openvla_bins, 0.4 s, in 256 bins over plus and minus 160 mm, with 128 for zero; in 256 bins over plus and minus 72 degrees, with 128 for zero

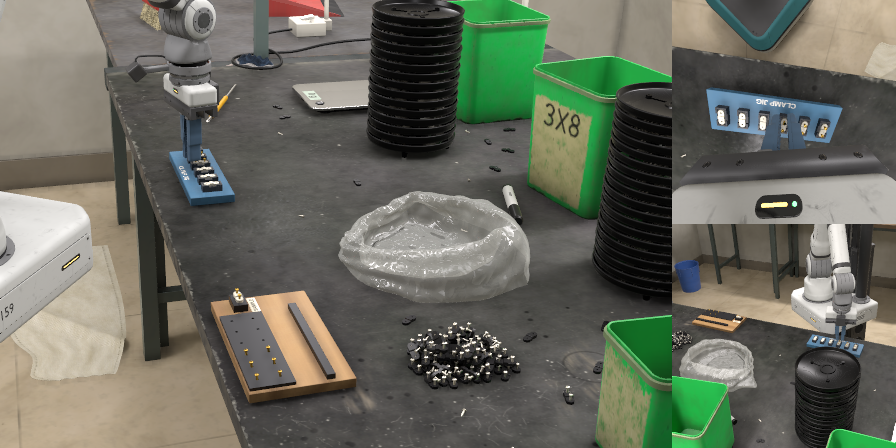R -237 -119 1632, -3 91 41, -51 -37 78, 9. Camera 1385, 3 -91 -42

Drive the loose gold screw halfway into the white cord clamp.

131 130 126 130 64 100 22
